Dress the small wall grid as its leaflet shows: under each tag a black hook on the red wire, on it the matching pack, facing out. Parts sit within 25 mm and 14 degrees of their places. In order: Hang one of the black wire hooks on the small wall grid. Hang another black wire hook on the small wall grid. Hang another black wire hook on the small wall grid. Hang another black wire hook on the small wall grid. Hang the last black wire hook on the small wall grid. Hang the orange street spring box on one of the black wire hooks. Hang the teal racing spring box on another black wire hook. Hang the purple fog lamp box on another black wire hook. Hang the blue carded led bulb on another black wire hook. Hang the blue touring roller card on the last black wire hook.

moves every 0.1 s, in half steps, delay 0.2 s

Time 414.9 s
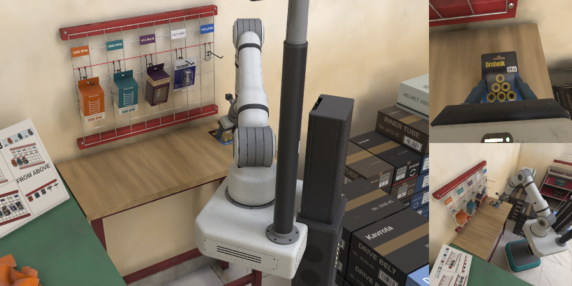C528 R512745729472584547586500551067e529616655

R501444498506500505500
R500436497514498512500
R497428495527496523500
R498422493542496531500
R502416494552498531500
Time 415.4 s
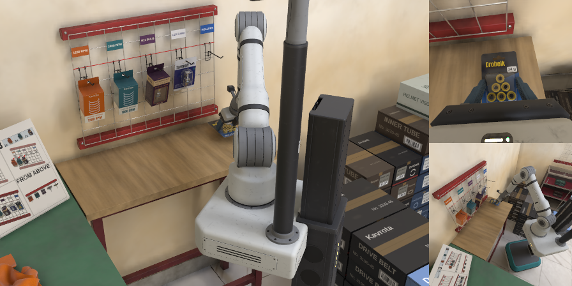C528 R511733728466578552585502552067e530609650

R504414495558500531500
R504412495561502531500
R506412492562504532500
R506410490562504532500
R506408487562502532500
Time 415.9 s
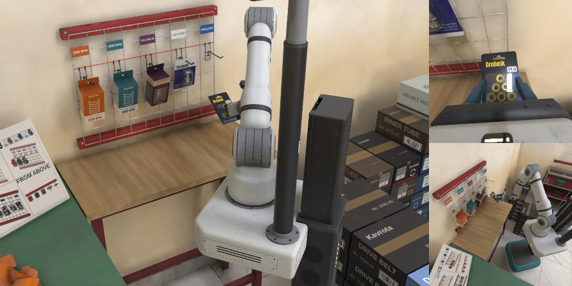C528 R512710726450533580585500553067e538604646

R506410484561500531500
R507416482556498530500
R506432487546498526500
R505448488536498520500
R502468491525498514500
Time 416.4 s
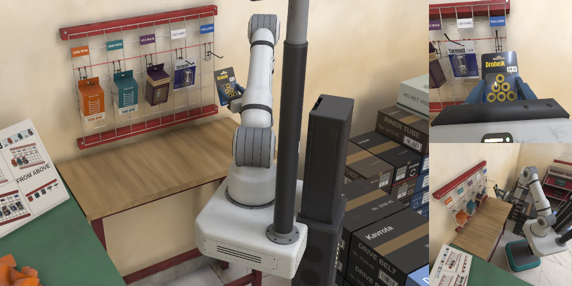C528 R514687722450475583586496551067e541611651

R501482496513498509500
R500490500
R498496499502500501500
hold
R500500500
